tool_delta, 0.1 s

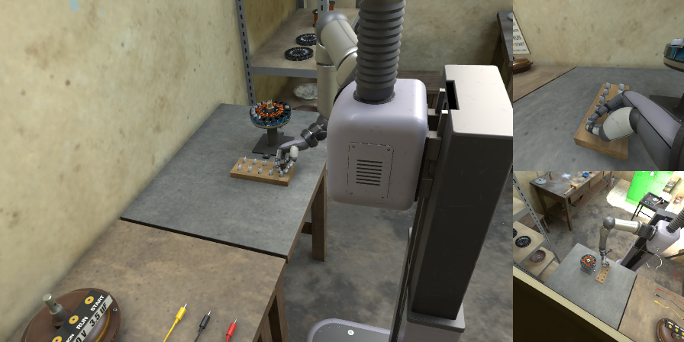R 1 746 960, -34 61 -71, -90 0 43, 0, tips 13 30 104, 14 48 105, 6 37 55, -9 34 49. Base. Camera 1586, -7 61 79, 99 11 0

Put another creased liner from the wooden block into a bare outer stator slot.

R523495471t501509497i501492497m500500499r500501499 B500500500
